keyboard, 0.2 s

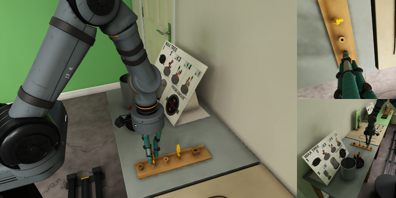R -28 544 482, 0 100 0, 71 0 -70, 17. Base. Camera 1389, -4 54 84, 100 7 0

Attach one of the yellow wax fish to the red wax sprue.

> r2 x6
